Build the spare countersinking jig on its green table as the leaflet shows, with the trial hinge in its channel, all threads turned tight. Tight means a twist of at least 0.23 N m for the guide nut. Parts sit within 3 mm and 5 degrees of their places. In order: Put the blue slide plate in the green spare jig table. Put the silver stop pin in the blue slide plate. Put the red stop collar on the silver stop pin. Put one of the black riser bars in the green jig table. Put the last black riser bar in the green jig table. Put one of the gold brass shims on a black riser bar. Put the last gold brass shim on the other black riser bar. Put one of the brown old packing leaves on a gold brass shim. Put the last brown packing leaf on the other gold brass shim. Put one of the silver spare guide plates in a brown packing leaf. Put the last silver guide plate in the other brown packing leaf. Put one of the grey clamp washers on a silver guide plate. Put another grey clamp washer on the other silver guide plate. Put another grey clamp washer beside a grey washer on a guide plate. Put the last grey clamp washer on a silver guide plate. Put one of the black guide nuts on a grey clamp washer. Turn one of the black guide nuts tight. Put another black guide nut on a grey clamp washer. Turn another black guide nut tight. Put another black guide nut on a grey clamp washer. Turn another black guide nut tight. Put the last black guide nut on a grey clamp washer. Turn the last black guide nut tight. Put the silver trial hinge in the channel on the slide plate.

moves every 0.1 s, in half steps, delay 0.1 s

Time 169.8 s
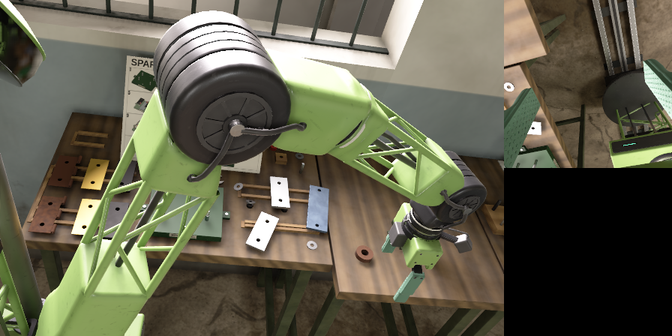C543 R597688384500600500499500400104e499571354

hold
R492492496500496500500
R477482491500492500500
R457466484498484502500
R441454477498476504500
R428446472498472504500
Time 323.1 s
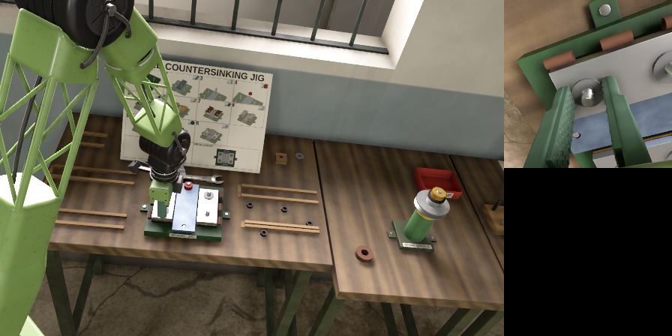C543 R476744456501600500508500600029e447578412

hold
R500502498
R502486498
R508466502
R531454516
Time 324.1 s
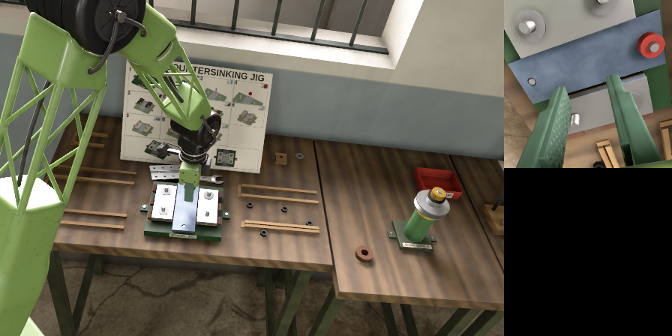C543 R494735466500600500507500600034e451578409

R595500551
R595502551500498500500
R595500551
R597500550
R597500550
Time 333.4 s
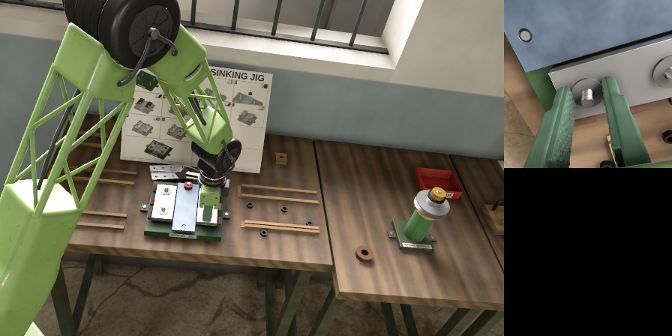C543 R505744457500600500503500600026e463583411

hold
hold
hold
R500502498500500500510
R500502498500500500508
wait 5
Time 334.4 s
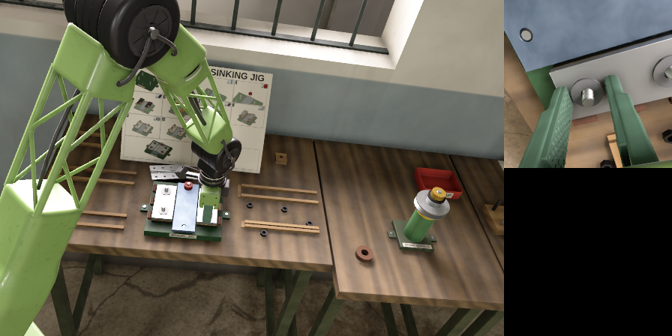C543 R505744457500600500503500600034e463583411

hold
R500496500
R502480500
R514464507
R533454520
R554464535
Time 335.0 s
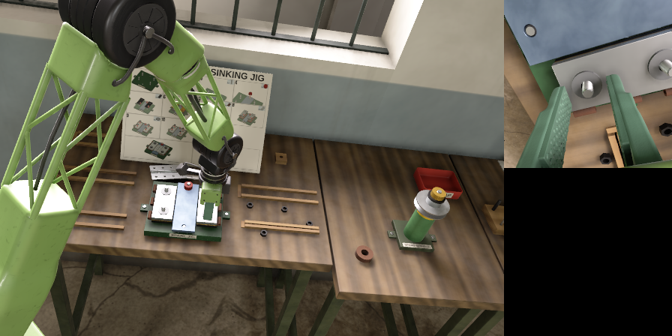C543 R506740457500600500503500600034e462581408

R571482544
R581498549
R585502551
R579502548
R571502544
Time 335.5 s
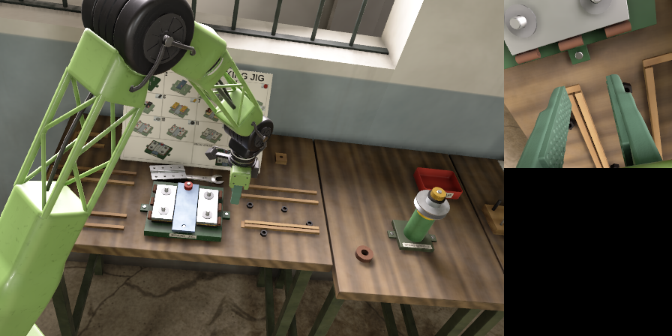C543 R526735470500600500503500600034e472588414

R556502535
R539500524500498498500
R521500513
hold
R502502500
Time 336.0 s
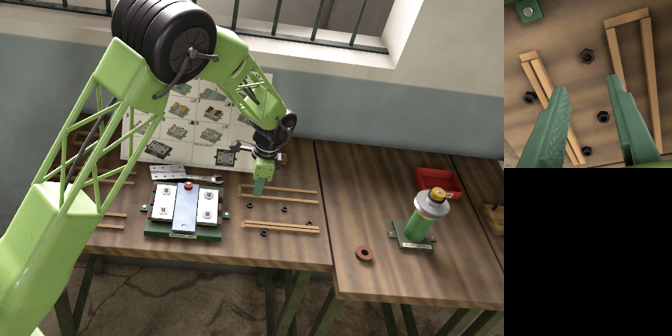C543 R537735477500600500502500600034e477592418

R500500500
hold
R498510500500500500492
R494528500
R492548500
R488564501
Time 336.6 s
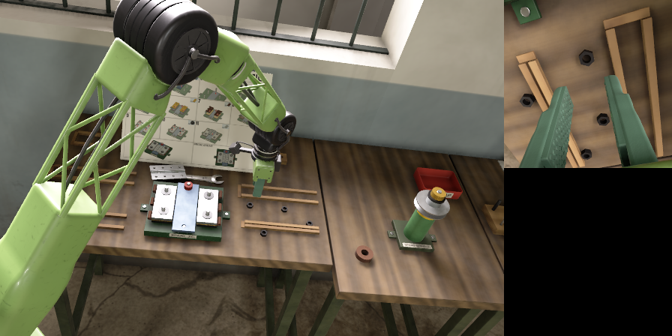C543 R537738477500600500502500600026e478593419

R490566501
R494554500
R498536500
R500520500
R500512500
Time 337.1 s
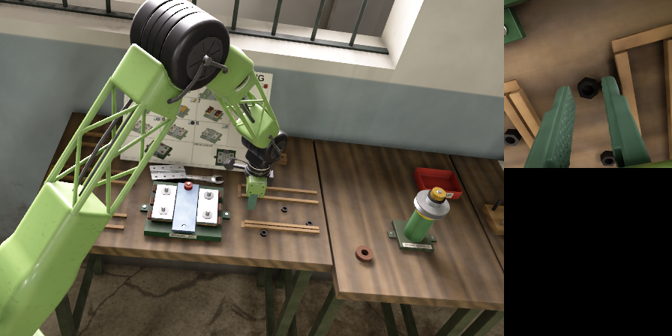C543 R535752477500600500502500600026e483599425

R500506500
R500504500
hold
hold
R500500500500500500480
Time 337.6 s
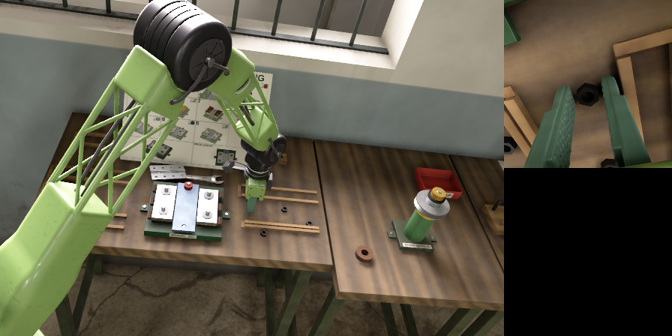C543 R535754477500600500502500600026e484600426

hold
hold
hold
hold
hold
